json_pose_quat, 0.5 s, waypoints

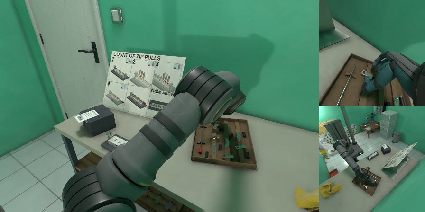R 650 23 38, -3 34 -94, 99 11 1, 23, tips 13 13 91, 14 61 91, 5 37 62. Base. Camera -45 -219 507, 70 53 -48, 58 -81 -5
{"arm": {"position": [0.650, 0.023, 0.038], "rotation": [0.127, -0.655, -0.735, -0.117], "gripper": 0.023, "thumb": [0.013, 0.013, 0.091], "index": [0.014, 0.061, 0.091], "middle": [0.005, 0.037, 0.062]}, "base": [0.000, 0.000, 0.000]}

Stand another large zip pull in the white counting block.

{"arm": {"position": [0.653, 0.024, 0.026], "rotation": [0.119, -0.654, -0.737, -0.123], "gripper": 0.018, "thumb": [0.014, 0.017, 0.090], "index": [0.014, 0.056, 0.091], "middle": [0.005, 0.037, 0.063]}}
